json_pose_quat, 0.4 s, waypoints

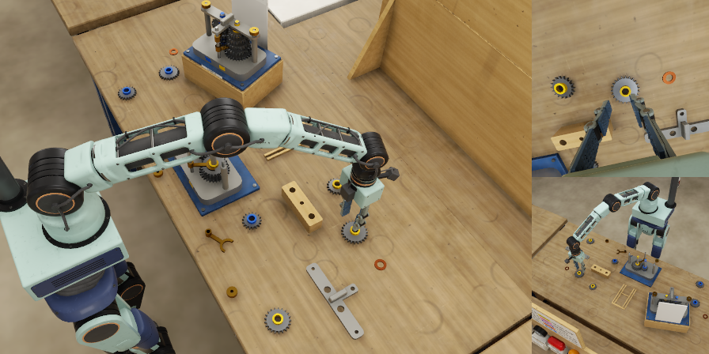R 660 -220 74, -2 0 -100, 3 -100 -1, 42. Base. Camera 86 -751 1301, 29 50 -81, 87 -50 0
{"arm": {"position": [0.660, -0.220, 0.074], "rotation": [0.002, -1.000, -0.013, 0.009], "gripper": 0.042}, "base": [0.000, 0.000, 0.000]}

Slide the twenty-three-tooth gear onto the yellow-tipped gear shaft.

{"arm": {"position": [0.669, -0.232, 0.068], "rotation": [0.000, -1.000, -0.011, 0.004]}}
